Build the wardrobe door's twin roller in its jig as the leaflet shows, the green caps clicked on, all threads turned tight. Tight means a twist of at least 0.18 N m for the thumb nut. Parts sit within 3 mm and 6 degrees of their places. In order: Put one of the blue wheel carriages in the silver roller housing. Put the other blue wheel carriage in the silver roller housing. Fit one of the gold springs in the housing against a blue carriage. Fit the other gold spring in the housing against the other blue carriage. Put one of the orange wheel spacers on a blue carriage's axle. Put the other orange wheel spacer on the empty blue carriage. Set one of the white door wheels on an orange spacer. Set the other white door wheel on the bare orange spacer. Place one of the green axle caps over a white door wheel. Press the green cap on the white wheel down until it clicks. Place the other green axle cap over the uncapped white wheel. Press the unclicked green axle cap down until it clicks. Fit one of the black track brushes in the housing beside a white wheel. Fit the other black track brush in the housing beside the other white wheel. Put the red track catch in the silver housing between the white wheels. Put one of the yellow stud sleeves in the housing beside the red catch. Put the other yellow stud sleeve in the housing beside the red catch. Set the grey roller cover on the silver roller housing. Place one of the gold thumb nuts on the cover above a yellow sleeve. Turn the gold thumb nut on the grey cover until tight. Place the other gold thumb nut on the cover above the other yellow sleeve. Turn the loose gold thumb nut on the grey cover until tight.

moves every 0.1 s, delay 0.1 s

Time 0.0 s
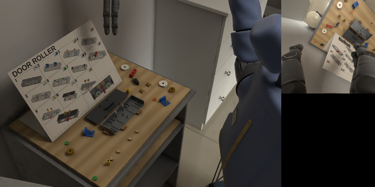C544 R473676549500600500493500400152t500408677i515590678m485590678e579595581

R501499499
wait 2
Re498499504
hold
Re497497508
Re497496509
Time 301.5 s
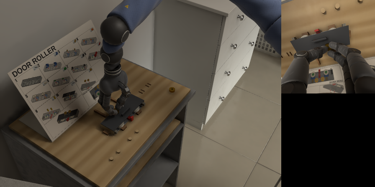C544 R475734480500600501419500441000t500488674i515511677m485509677e547606550

Ri500495498
Rt500505498m500494498
Rt500506497i500494497m500493497
R502502499499505500500
R502502499499523500500t500508497i500493497m500492497
R502502499500539500500
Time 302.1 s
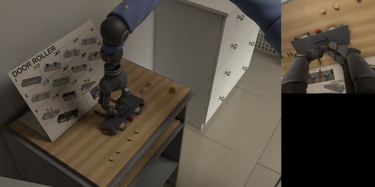C544 R475734480500600500418500443000t500488674i515511677m485509677e547607550

R502502499500532500500t500509497i500492497m500491496
R502502499500515500500
Rt500510496i500491496m500489495
Rt500511495i500490496
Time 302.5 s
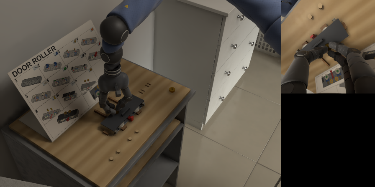C544 R475734480500600501402500478000t500488674i515511677m485509677e547610551

hold
Rt500513494i500489495m500488494
R502502499500503500500
R502502499500518500500e499504501
R502502499499537500500
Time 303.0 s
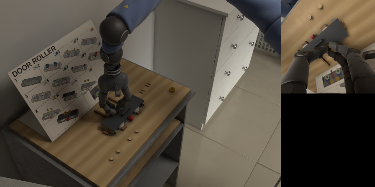C544 R475734480500600501401500488000t500488674i515511677m485509677e547610551

R502502499499537500500
R501502500500521501500
R501502500
hold
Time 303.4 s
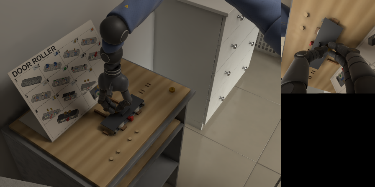C544 R475734480500600500402500519000t500488674i515509676m485512678e547612552

R501502500500502500500
hold
hold
R502500500t500511495i500493496m500487494
R502496501t500503499i500500499m500496498
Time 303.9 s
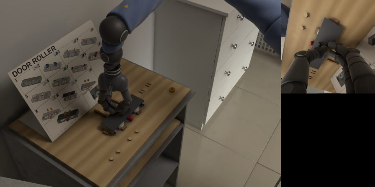C544 R475734480500600500402500520000t500488674i515509676m485512678e547612552

R504490502500499501500t500493502i500509501m500505500
R507483504500494501500t500490502i500511502m500509500
R515479508500484500500t500489503i500511502m500510501
R522481513500474500500t500495501i500506501m500506501
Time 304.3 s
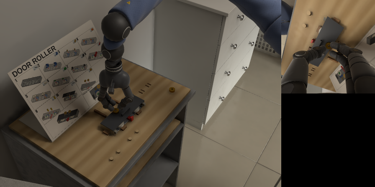C544 R478729482500600500400500508017t500479676i515519678m485519678e552605553

R527487516500466500500i500502500
R529491518500462500500
R530494520500460500500
R531496520500460500500
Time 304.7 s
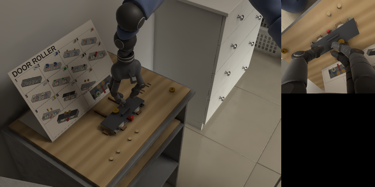C544 R490725490500600500411500455020t500478676i515521678m485521678e564591554

R531497519500460500500
R531498519500459500500e526474498
R530499519500459500500
R531500520501459500500
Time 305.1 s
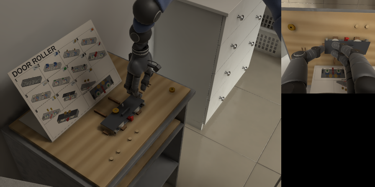C544 R502725498499600500452500412020t500478676i515521678m485521678e576579554

R531500520501460500500
R530501520500460500500
R530503519500460500500
R531505519500460500500
